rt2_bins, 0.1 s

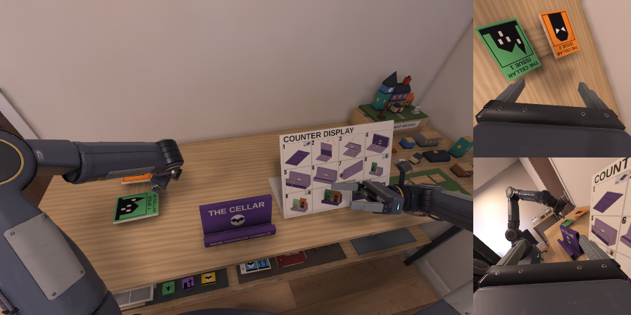R 426 -271 992, 0 100 0, 88 0 -48, 110. L 531 274 913, 41 33 -85, 90 -28 33, 110. Base. Camera 54 4 1481, 72 4 -70, 6 -100 0

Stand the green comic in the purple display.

0 128 128 128 128 128 128 0 124 132 118 135 140 150 0 128 128 128
